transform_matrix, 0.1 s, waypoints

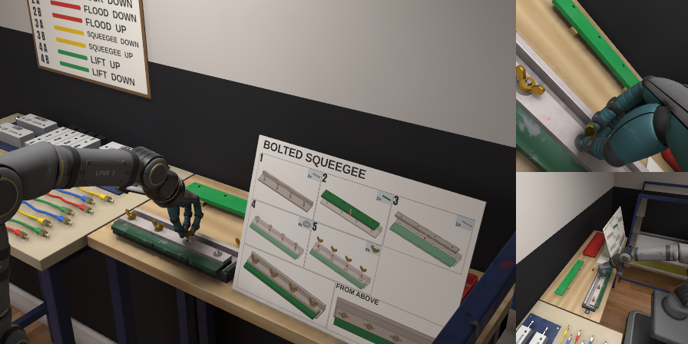R 523 21 67, 0 0 -100, 100 3 0, 3, tips 13 31 104, 18 45 105, 4 48 105. Base. Camera -318 -797 784, 71 54 -45, 59 -80 -2
matrix: -0.026 1.000 -0.005 0.523 1.000 0.026 0.002 0.021 0.002 -0.004 -1.000 0.067; gripper: 0.003; thumb: 0.013 0.031 0.104; index: 0.018 0.045 0.105; middle: 0.004 0.048 0.105
base: 0.000 0.000 0.000

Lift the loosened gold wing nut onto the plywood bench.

matrix: -0.019 1.000 0.002 0.534 1.000 0.019 0.000 0.023 0.000 0.002 -1.000 0.076; gripper: 0.000; thumb: 0.014 0.043 0.099; index: 0.017 0.037 0.101; middle: 0.004 0.043 0.103
base: 0.000 0.001 0.000
